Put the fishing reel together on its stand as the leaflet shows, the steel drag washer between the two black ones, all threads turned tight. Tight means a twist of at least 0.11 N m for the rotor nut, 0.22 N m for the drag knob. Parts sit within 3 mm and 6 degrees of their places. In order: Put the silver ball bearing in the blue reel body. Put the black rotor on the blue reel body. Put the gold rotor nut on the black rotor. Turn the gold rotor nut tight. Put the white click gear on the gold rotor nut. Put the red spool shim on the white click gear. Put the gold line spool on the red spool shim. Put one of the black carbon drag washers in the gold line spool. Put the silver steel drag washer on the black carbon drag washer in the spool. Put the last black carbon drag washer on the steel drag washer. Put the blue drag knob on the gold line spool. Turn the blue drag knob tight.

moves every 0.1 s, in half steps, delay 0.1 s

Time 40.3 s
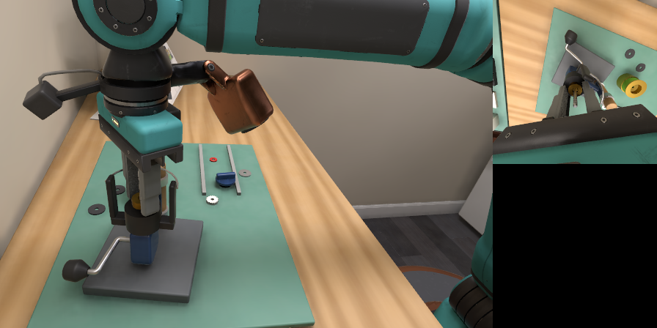C531 R473569330500600500427500568029

R503498500500354500500
R503496500500354500500
R503496500501354502500
R503496500501356502500
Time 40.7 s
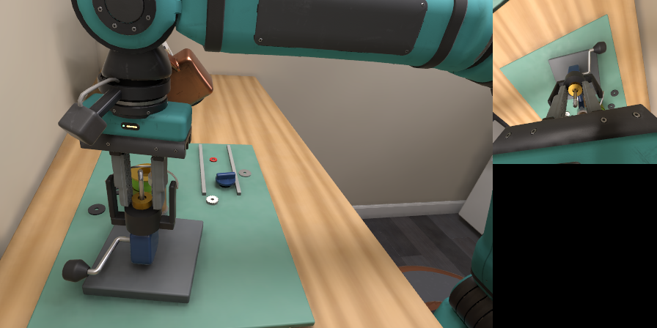C531 R473569330501600500400501491029

R502496499501356502500
R503498497500354500500
R502498499500354500500
R503496500498354501500
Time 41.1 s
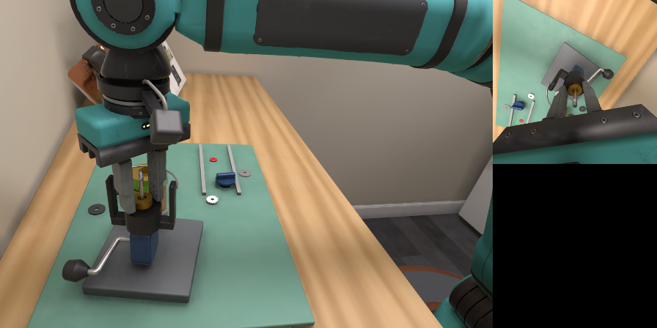C531 R473569330501600500440501420029

R503496500498356501500
R503496500498354501500
R504496499500354500500
R502496499500354500500
